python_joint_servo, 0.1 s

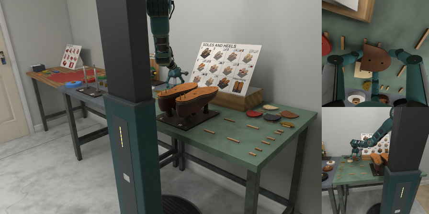R joints -45 36 51 -37 -69 -112, 497 325 53, -1 -1 -100, -97 26 1, 70, tips 0 -42 153, 38 22 153, -37 22 153. Torso joints 780. Base. Camera -680 -832 553, 62 70 -35, 73 -68 -6
arm.servo_j([-0.782, 0.627, 0.882, -0.638, -1.197, -1.959])
arm.gripper.move(0.070)
arm.move_thumb(0.000, -0.042, 0.153)
arm.move_index(0.038, 0.022, 0.153)
arm.move_middle(-0.037, 0.022, 0.153)
torso.move(0.780)
base.move(0.000, 0.000, 0.000)

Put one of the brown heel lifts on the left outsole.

arm.servo_j([-0.785, 0.621, 0.896, -0.638, -1.203, -1.960])
arm.gripper.move(0.055)
arm.move_thumb(0.000, -0.037, 0.152)
arm.move_index(0.031, 0.017, 0.152)
arm.move_middle(-0.030, 0.018, 0.152)
base.move(-0.040, 0.000, 0.000)
